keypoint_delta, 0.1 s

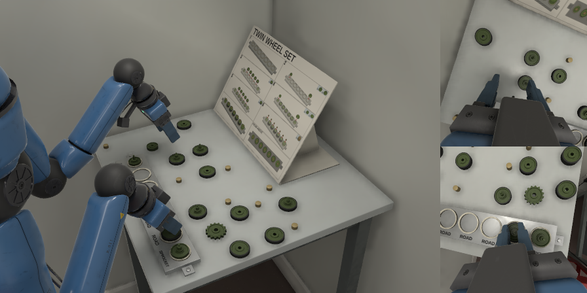R -141 752 737, 35 87 35, 70 0 -71, 20. L -175 718 1065, 31 93 21, 57 0 -82, 60. Base. Camera 1596, -2 59 81, 100 4 0

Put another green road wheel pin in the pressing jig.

R500497500 L500500500 B500500500
